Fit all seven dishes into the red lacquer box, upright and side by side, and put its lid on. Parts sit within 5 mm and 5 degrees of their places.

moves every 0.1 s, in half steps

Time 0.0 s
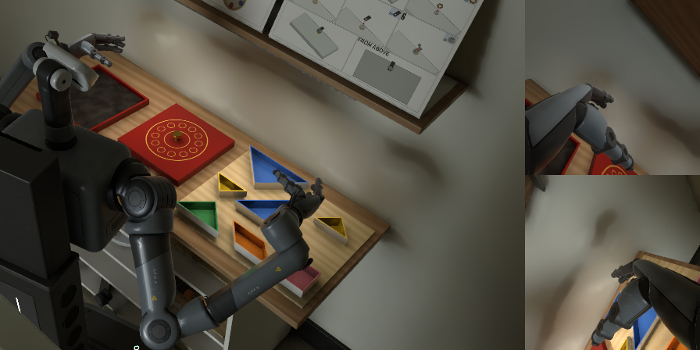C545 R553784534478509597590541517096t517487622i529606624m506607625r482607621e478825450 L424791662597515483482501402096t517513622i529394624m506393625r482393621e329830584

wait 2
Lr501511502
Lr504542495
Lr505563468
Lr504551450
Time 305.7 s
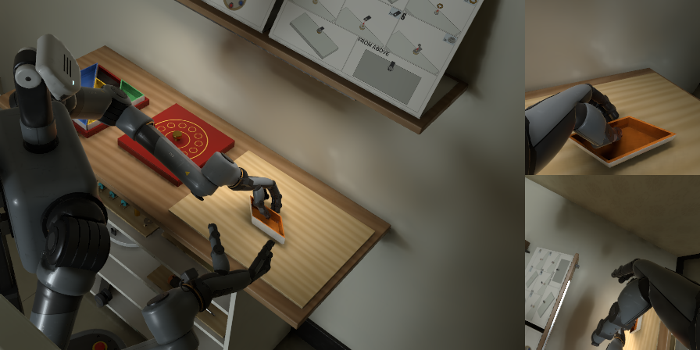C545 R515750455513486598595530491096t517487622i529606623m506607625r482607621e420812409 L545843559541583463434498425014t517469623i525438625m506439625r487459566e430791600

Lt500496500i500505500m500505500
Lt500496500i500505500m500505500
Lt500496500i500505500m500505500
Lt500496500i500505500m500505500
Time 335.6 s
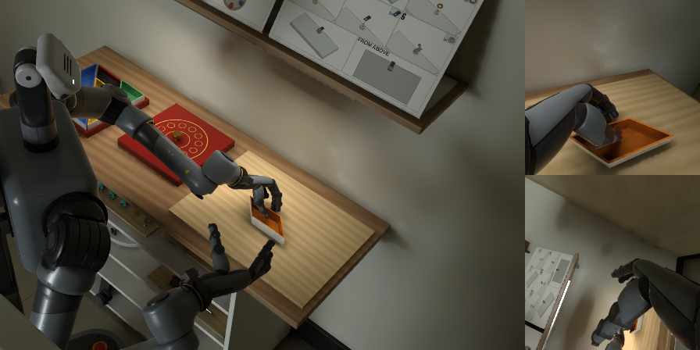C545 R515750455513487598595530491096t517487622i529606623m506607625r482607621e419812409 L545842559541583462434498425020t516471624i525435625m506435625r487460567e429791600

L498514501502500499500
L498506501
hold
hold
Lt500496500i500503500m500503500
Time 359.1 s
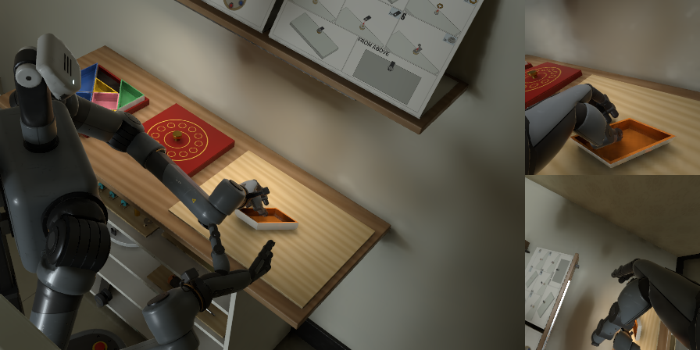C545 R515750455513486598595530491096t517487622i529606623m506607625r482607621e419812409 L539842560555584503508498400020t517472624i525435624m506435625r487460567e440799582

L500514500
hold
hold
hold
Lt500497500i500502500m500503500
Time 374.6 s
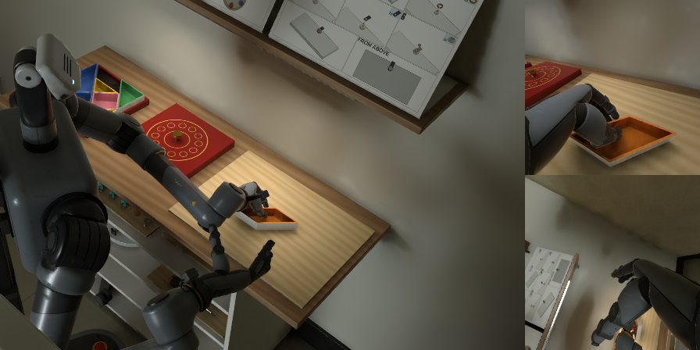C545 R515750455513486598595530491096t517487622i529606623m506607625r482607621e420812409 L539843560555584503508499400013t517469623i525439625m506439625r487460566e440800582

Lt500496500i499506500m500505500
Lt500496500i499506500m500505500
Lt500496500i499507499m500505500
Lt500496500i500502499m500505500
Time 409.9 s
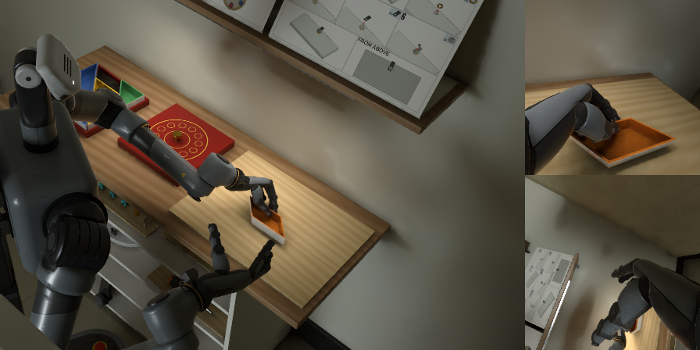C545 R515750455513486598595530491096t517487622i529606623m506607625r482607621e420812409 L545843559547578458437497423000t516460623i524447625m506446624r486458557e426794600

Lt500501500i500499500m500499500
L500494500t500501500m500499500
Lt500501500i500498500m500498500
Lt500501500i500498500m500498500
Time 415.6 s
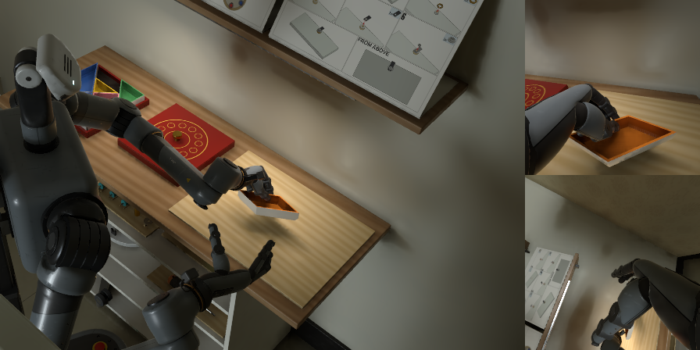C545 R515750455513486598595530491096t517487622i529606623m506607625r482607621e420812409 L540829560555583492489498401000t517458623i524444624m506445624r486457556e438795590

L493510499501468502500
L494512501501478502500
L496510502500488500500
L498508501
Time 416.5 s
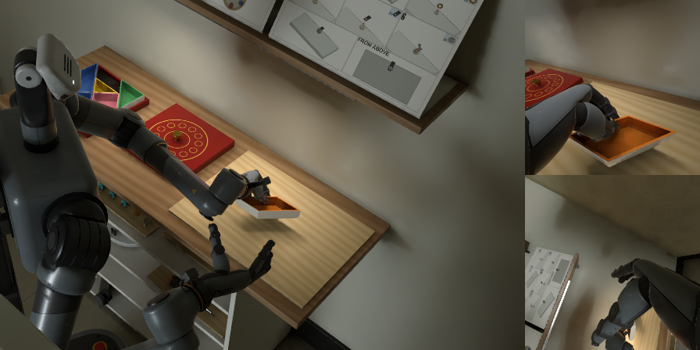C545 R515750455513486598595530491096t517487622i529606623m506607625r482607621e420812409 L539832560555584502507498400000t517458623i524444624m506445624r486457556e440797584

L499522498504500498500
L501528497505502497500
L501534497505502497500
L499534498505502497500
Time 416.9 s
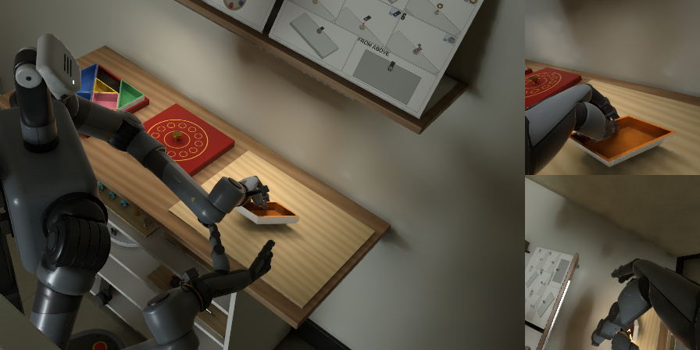C545 R515750455513486598595530491096t517487622i529606623m506607625r482607621e420812409 L540838560556583505506501400000t517458623i524444624m506445624r486457556e440799582

L499528498e501502497
L500520500
L501512502
L498508501
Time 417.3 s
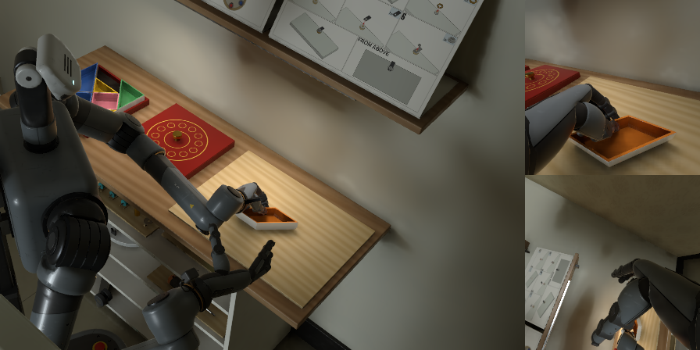C545 R515750455513487598595530491096t517487622i529606623m506607625r482607621e420812409 L540843560557582506506503400000t517458623i524444624m506445624r486457556e440799582

hold
hold
hold
L500498500t505472485i499515493m500514492
L500494500t502490496i500505498m500505498
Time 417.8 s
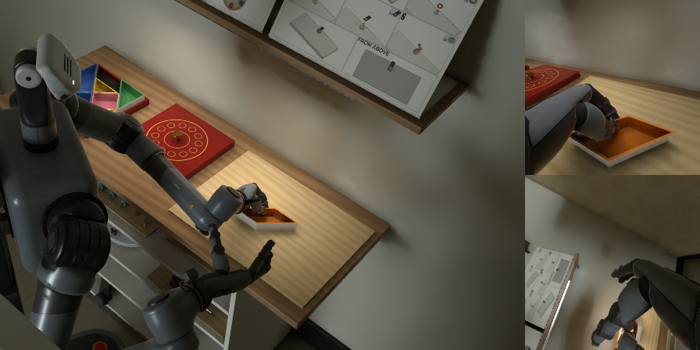C545 R515750455513486598595530491096t517487622i529606623m506607625r482607621e420812409 L539843560557582506506503400000t517458623i524444624m506445624r486457556e440800582

L500492500t500501500i500499500m500499500
Lt500501500
Lt500501500i500498500m500498500
Lt500501500i500498500m500498500
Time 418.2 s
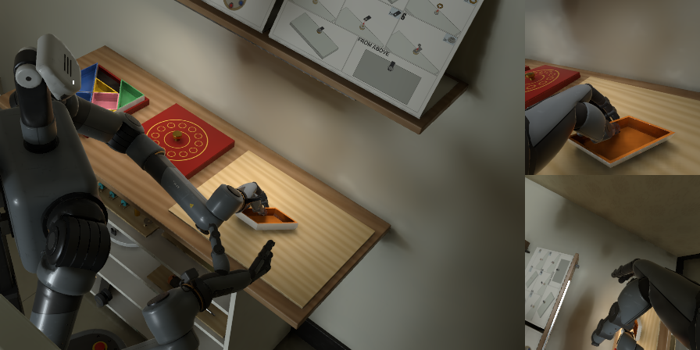C545 R515750455513486598595530491096t517487622i529606623m506607625r482607621e420812409 L540843560557582505505503400002t517461623i524443624m506443624r486457556e440799582

L500498500t500506500i501494500m500494500r500501502
L500496500t500509500i501491500m500492500r500501505
L500484500t500508500i501494500m500494500r500503506
L500472500i500498500r500502506
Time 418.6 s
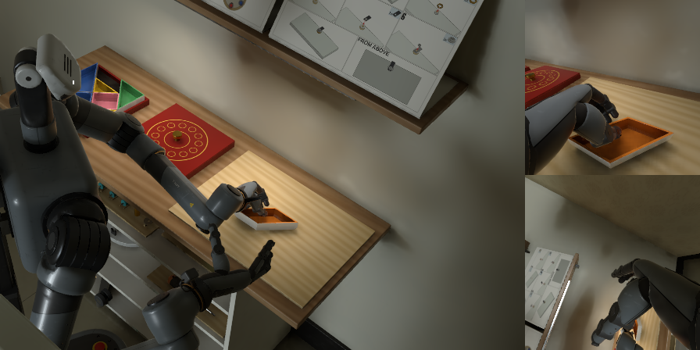C545 R515750455513486598595530491096t517487622i529606623m506607625r482607621e420812409 L540841560557582506506503400017t517469623i525434624m506436624r487459561e440799582

L498466501498498501500r500501505
L498468501495498503500r500500504
L499476503495498503500
L501486502495498503500
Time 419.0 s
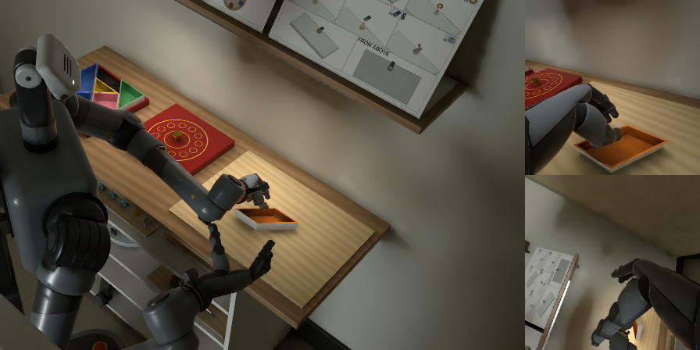C545 R515750455513486598595530491096t517487622i529606623m506607625r482607621e420812409 L539834560556583504507500400019t516471623i525435624m506435624r487460566e440798583

L500496500
L500502500496500502500
L498504501
hold
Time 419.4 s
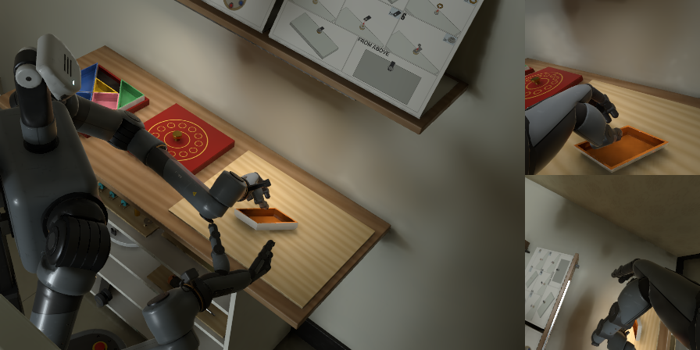C545 R515750455513486598595530491096t517487622i529606623m506607625r482607621e420812409 L539834560555584502507498400019t516471623i525435624m506435624r487460566e440798583

hold
hold
L500504500e504496503
L500510500e503496501
L499520498502498499500
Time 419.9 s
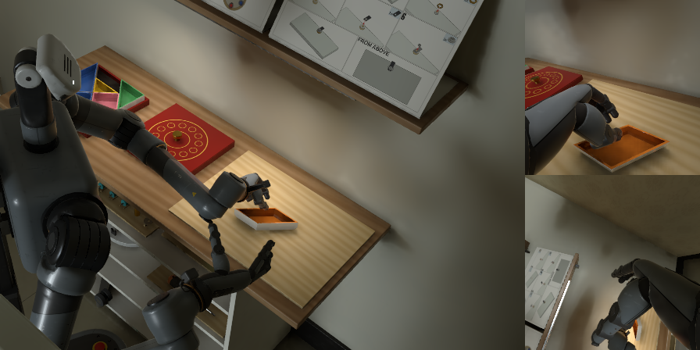C545 R515750455513486598595530491096t517487622i529606623m506607625r482607621e420812409 L539835560555584502507498400019t516471623i525435624m506435624r487460566e440798584

L497528499
L497532499500498500500
L499530498500498500500
L499522498
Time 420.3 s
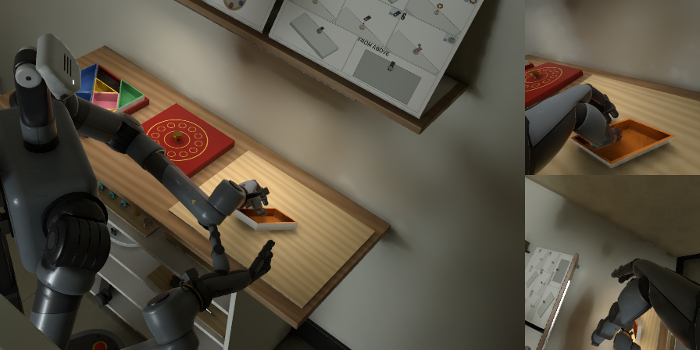C545 R515750455513486598595530491096t517487622i529606623m506607625r482607621e420812409 L539842560555584504509498400019t516471623i525435624m506435624r487460566e440800581

L497514499
hold
hold
L500504500
Lr500499501
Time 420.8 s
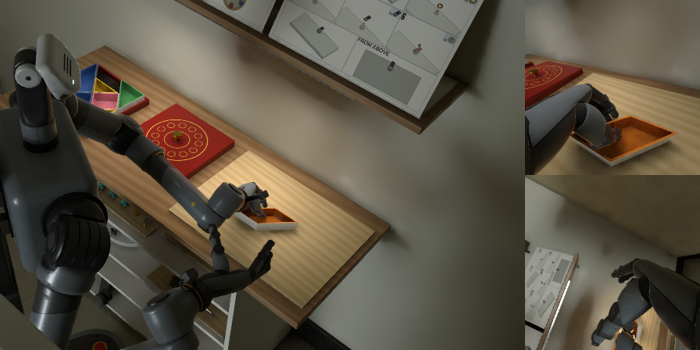C545 R515750455513486598595530491096t517487622i529606623m506607625r482607621e420812409 L539843560555584504509499400019t516471623i525435624m506435624r487460566e439800581

Lt500498500i500501500m500502500
Lt500496500i500503500m500504500r500500501
Lr500500501
Lt500497500i500503500m500504500
Lt500497500i500503500m500504500
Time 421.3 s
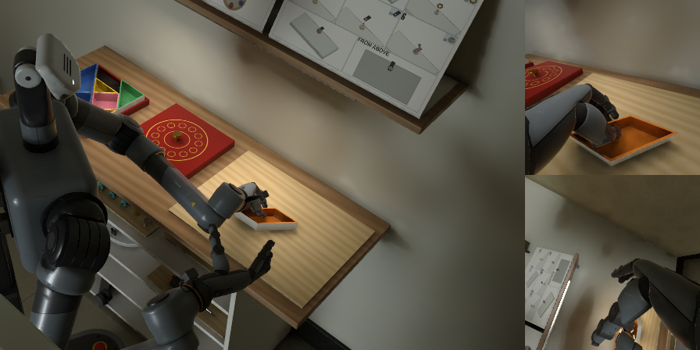C545 R515750455513486598595530491096t517487622i529606623m506607625r482607621e420812409 L539843560555584504509498400012t517467623i525438624m506439624r487460566e440800581

Lt500497500i500503500m500504500
Lt500497500i500504500m500504500
Lt500497500i500504500m500504500
Lt500497500i500504500m500499500
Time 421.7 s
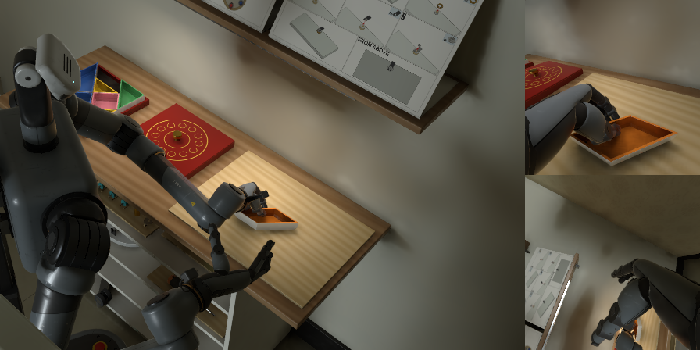C545 R515750455513486598595530491096t517487622i529606623m506607625r482607621e420812409 L539843560555584504509499400004t517463623i524442624m506443625r487460566e440800581

Lt500497500i500504500m500499500
Lt500497500i500499500
hold
Lt502487495i499508497m500507497r500500499
Lt504473487i499516494m500514493r500500497
L500502500t506463478i498521490m500519489
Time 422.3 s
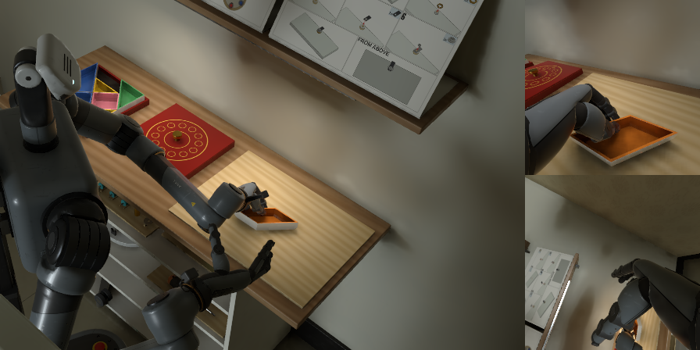C545 R515750455513486598595530491096t517487622i529606623m506607625r482607621e420812409 L539843560555584504509498400000t517459623i524445624m506445624r487460564e439800581

L500496500m500517490r500500497
L500488500t506467481i498519491m500516491r500500497
L500472500t505474487i499515494m500513494
L500460500t504475488m500512494r500500497e507488510
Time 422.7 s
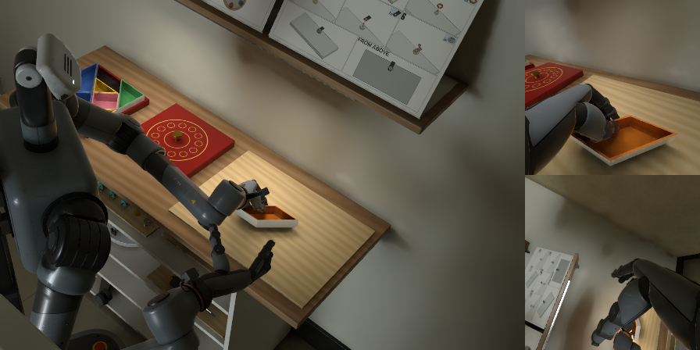C545 R515750455513486598595530491096t517487622i529606623m506607625r482607621e420812409 L539840560555584504509498400000t516458622i524445624m506444624r487460561e440800581

L500454500500504500500e506484517
L503452501500512500500t505471485i499517492m500514492r500499497
L505458502500522500500t506468482i498519491m500516491
L507468501500530500500t507465479i498521490m500518490
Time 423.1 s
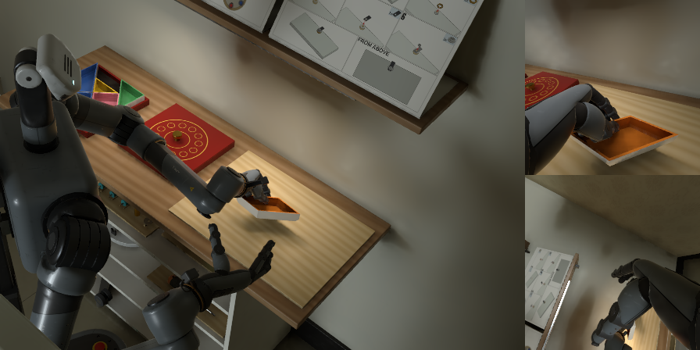C545 R515750455513486598595530491096t517487622i529606623m506607625r482607621e420812409 L540830560555584497497499400000t516458622i524445624m506445624r487459558e439797586

L509480500499540498500r500499499
L512488501499548498500e472476549
L514494502500552500500r500499499e471472551
L514498502498552501500e473472546
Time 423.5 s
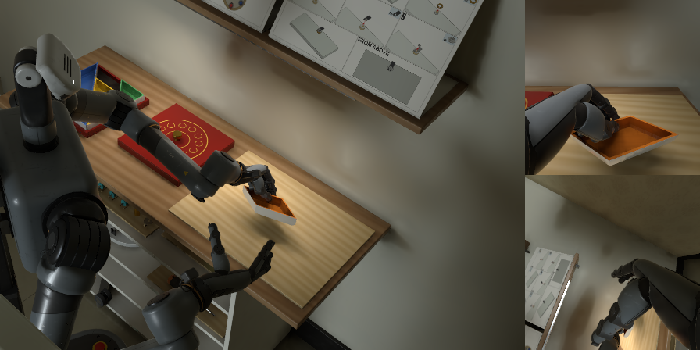C545 R515750455513486598595530491096t517487622i529606623m506607625r482607621e420812409 L542828559551583478462499407000t516458622i524445624m506445624r486458557e434792596

L512504501498548501500e473478537
L512506501499542498500e481480529
L509510500499534498500
L507510501498524501500
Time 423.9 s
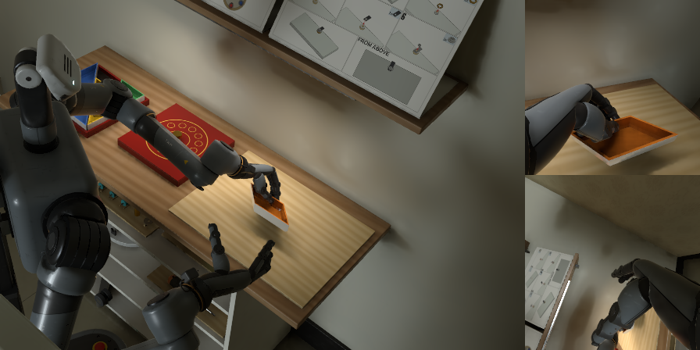C545 R515750455513486598595530491096t517487622i529606623m506607625r482607621e420812409 L544830559543583464438498422000t516458622i524445624m506445624r486457556e430788602

L504508500498512501500
L501508502500506500500
hold
hold
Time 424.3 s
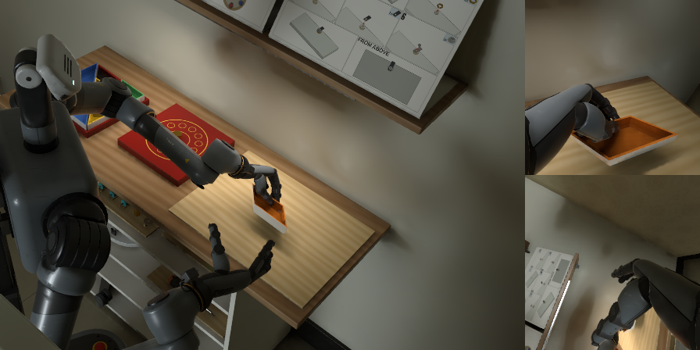C545 R515750455513487598595530491096t517487622i529606623m506607625r482607621e420812409 L544832559541583463434498425000t516458622i524445624m506445624r486457556e429787603

L500500500
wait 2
L499504498499500498500
L497510499
L496520500500498496500
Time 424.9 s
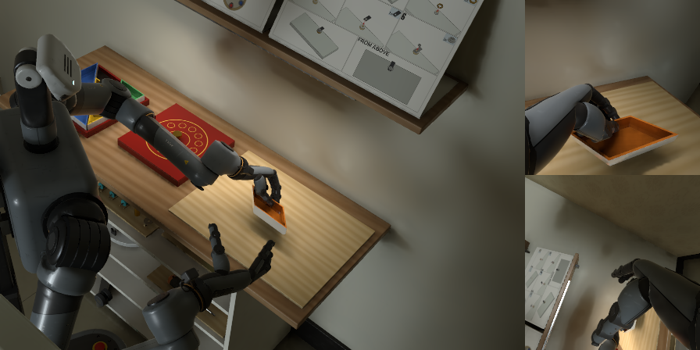C545 R515750455513486598595530491096t517487622i529606623m506607625r482607621e420812409 L544833559541583462434498424000t516458622i524445624m506445624r486457556e429788603

L496530500501496493500
L496536500503498492500
L498536501501498493500
L497530499500498496500
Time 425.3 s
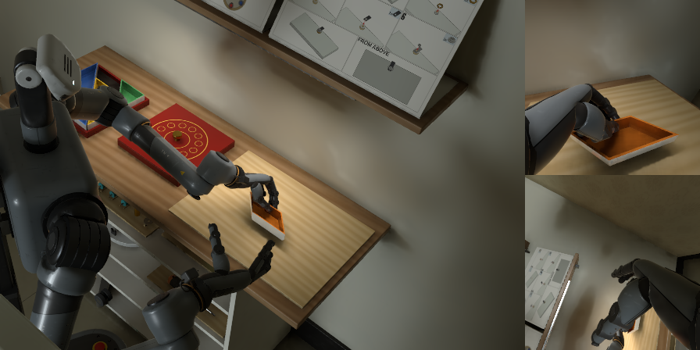C545 R515750455513487598595530491096t517487622i529606623m506607625r482607621e420812409 L544840559546581464436503423000t516458622i524445624m506445624r486457556e427793600

L497522499e497506495
L500512500
L501506502
hold
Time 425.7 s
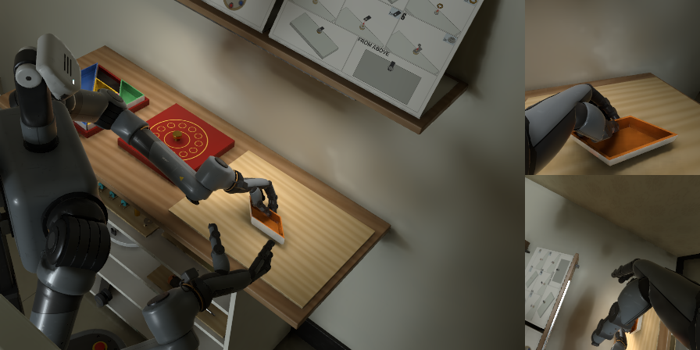C545 R515750455513487598595530491096t517487622i529606623m506607625r482607621e420812409 L544843559547581465436503423000t516458622i524445624m506445624r486457556e426794599

hold
L500496500t505473487i499517493m500513493
L500494500t501490497i500506498m500505498
L500492500t500501500i500499500m500499500
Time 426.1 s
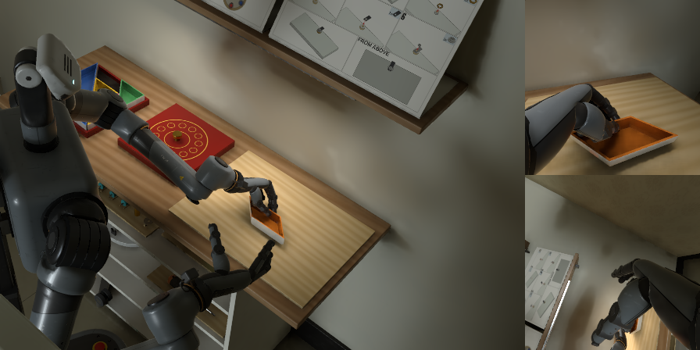C545 R515750455513486598595530491096t517487622i529606623m506607625r482607621e420812409 L544843559547581465436503423000t516460623i524445625m506445624r486457556e426794599

Li500498500
Lt500501499i500498500m500498500
Lt500501500i500498500m500498500
Lt500506500i500495500m500494500r500501502
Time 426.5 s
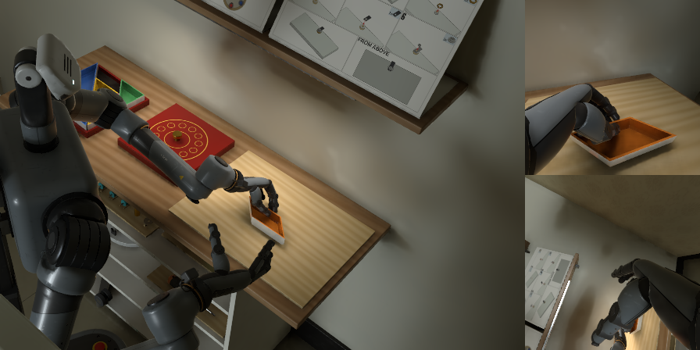C545 R515750455513486598595530491096t517487622i529606623m506607625r482607621e420812409 L544842559547581464436503423004t516462623i525442625m506442624r486457556e426794599

L500496500t501509501i501492500m500492500r500501505
L500484500i501494500m500495500r500502506
L500472500r500502506
L500466500500502504500t500502500r500501505
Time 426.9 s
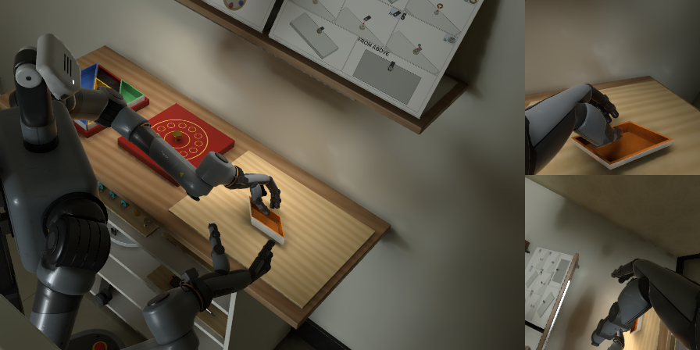C545 R515750455513486598595530491096t517487622i529606623m506607625r482607621e420812409 L544838559547581464436503423018t517470624i525435625m506435624r487460563e426793600

L503468501499502507500r500500504
L503476501499502507500t500501500e514476511
L504486498499502507500
L502496499498502505500
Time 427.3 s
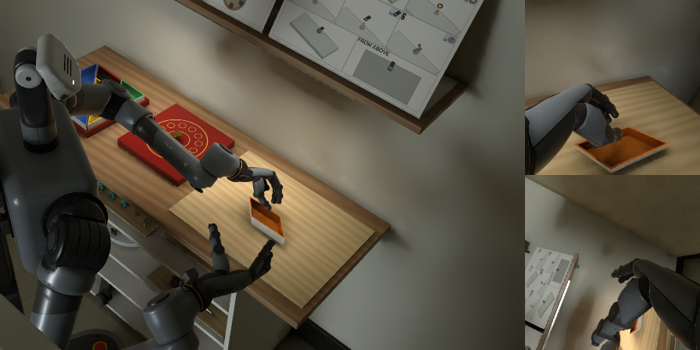C545 R515750455513486598595530491096t517487622i529606623m506607625r482607621e420812409 L544834559542583463435499424019t517471624i525435625m506435624r487460566e429789602

hold
L501502502501500502500
hold
hold
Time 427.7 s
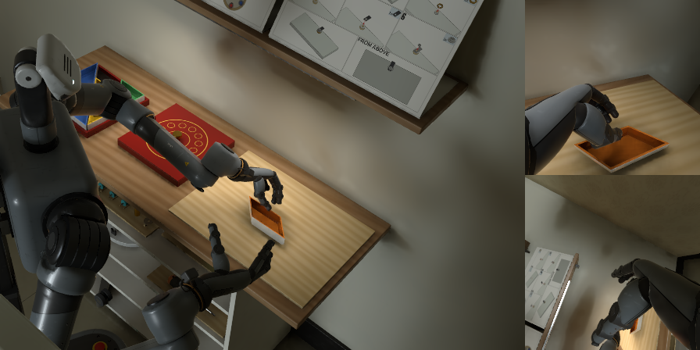C545 R515750455513486598595530491096t517487622i529606623m506607625r482607621e420812409 L545834559541583463435498424019t517471624i525435625m506435624r487460566e429788602

hold
L500504500
L497510499
L497522499
L499530498
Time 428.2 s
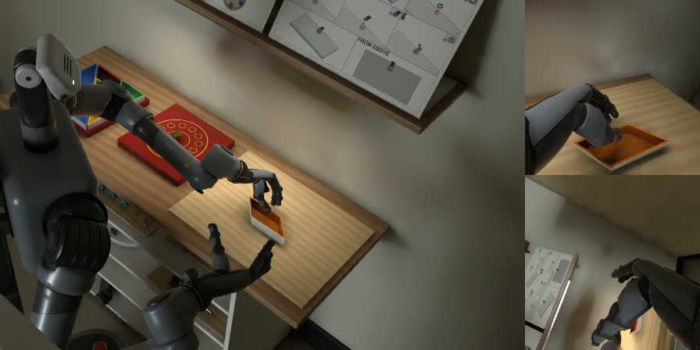C545 R515750455513486598595530491096t517487622i529606623m506607625r482607621e420812409 L544836559541583463435498424019t517471624i525435625m506435624r487460566e429789602

L499532498
L499528498
L497522499500498500500
L499514498
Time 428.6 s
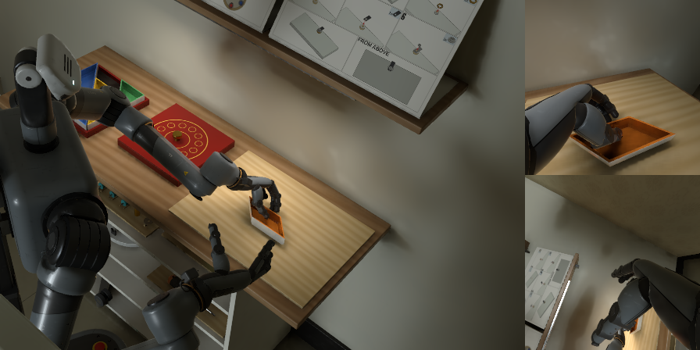C545 R515750455513487598595530491096t517487622i529606623m506607625r482607621e420812409 L544843558541583463435498424019t517471624i525435625m506435624r487460566e429792600

L500506500
L500504500
Lr500500501
hold
Lt500497500i500503500m500502500
Lt500495500i499505500m500505500
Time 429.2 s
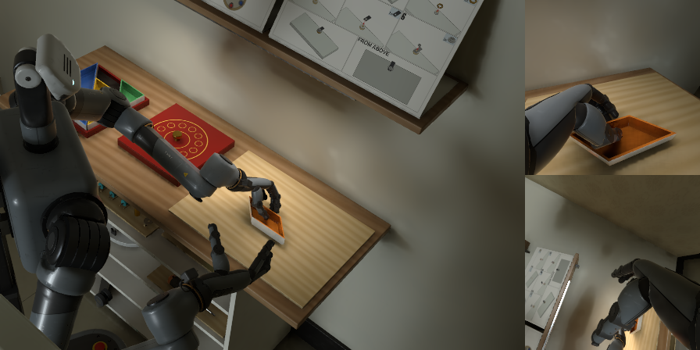C545 R515750455513486598595530491096t517487622i529606623m506607625r482607621e420812409 L544843558541584463435498424018t517470624i525436625m506436624r487460566e429793599

Li499505500
Lt500496500i499506500m500505500
Lt500496500i499506500m500505500
Lt500496500i499506500m500505500
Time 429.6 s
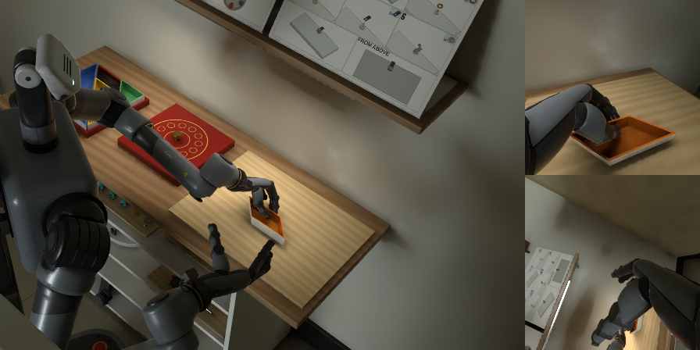C545 R515750455513486598595530491096t517487622i529606623m506607625r482607621e420812409 L544843558541584463435498424007t517465624i524442625m506442625r487460566e429793599

Lt500496500i500501499m500500499
Lt500496500m500498500
L499502498t500495500m500498500
L499498498t501493498i499506499m500504499
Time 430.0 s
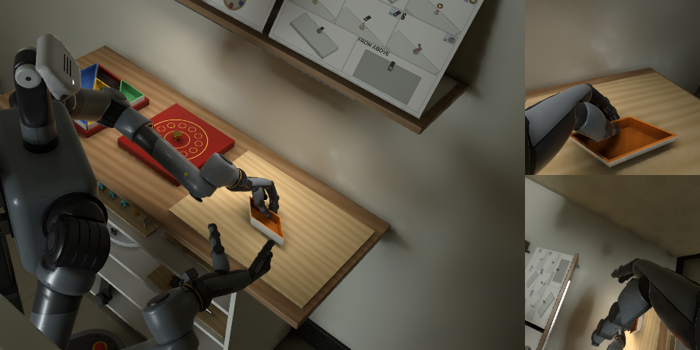C545 R515750455513486598595530491096t517487622i529606623m506607625r482607621e420812409 L544843558541584463435498424002t517461624i524443624m506442624r487460566e429793599

L499490498t503478490i499514496m500512495r500500498
L500476500t505468482i498520492m500517491r500500497e502486508
L500462500t504473486i499515493m500513493r500500497e503480512
L498452501500496500500t505471485i499517492m500514493r500500497e505484511
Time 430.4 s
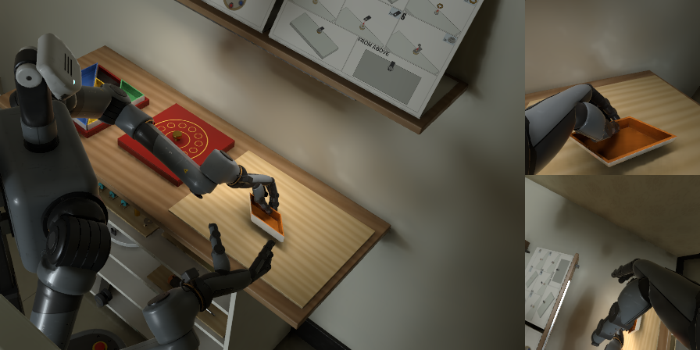C545 R515750455513487598595530491096t517487622i529606623m506607625r482607621e420812409 L544839558541583463435498424000t516459623i524446625m506445624r487460564e429790601

L496450502500488500500i499517493r500500497e505490506
L496456500500480500500t506467483i498518492m500515493r500500497e510496497
L493468499500472500500t506464479i498521490m500517491r500500497e512504488
L491480500500462500500t507462478m500517490e517514476
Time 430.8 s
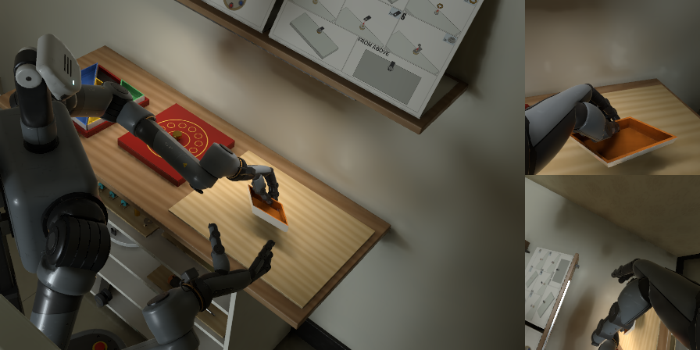C545 R515750455513486598595530491096t517487622i529606623m506607625r482607621e420812409 L543830559546583469447498415000t516459623i524446625m506445624r487460560e431790600

L487490502500454500500r500499497e524520466
L487498500500448500500e528524458
L487500500500448500500e531522454
L489504501500452500500i498521489r500499499e529518455
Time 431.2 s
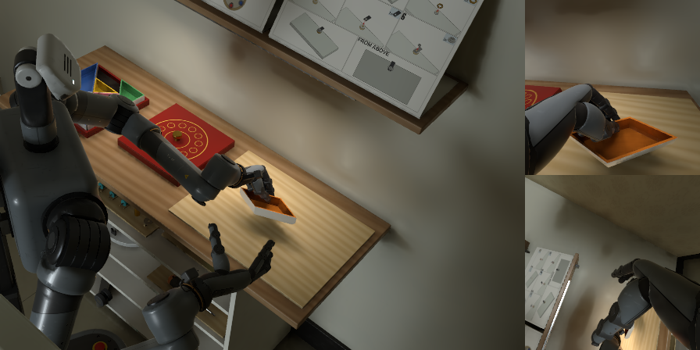C545 R515750455513487598595530491096t517487622i529606623m506607625r482607621e420812409 L541828560554583487481498402000t516459623i524446625m506445624r487459557e436794592

L491510500500458500500
L494512501500468500500
L496512500500478500500
L496510502500488500500
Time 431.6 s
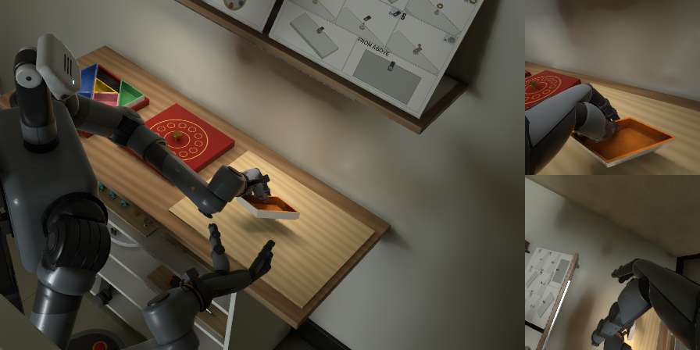C545 R515750455513487598595530491096t517487622i529606623m506607625r482607621e420812409 L539831560556583501505498400000t516459623i524446624m506445624r487458557e440797585

L498508501
hold
hold
hold
L500504500500498500500
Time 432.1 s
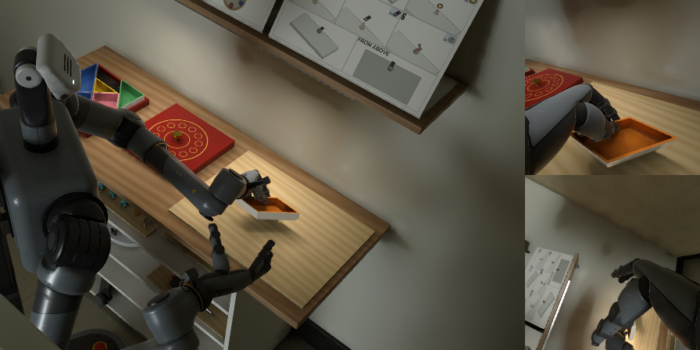C545 R515750455513486598595530491096t517487622i529606623m506607625r482607621e420812409 L539832560555583502507498400000t516459623i524446624m506445624r486458557e440798584

L500512500
L497522499500498496500
L497530499501496493500
L497534499502496495500
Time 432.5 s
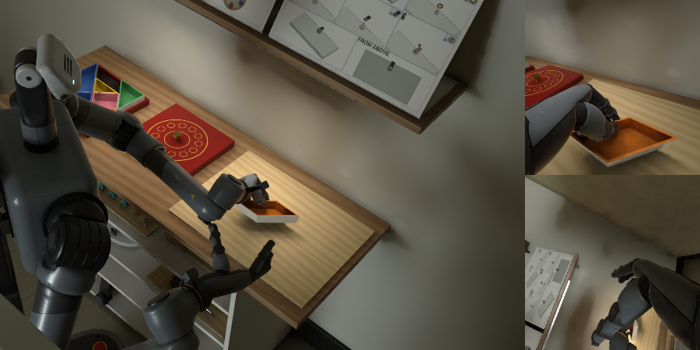C545 R515750455513486598595530491096t517487622i529606623m506607625r482607621e420812409 L539836560557582504509498400000t516459623i524446624m506445624r486458557e439799583

L500534500502496495500
L500528500e498504496
L497520499501500497500
L498512501
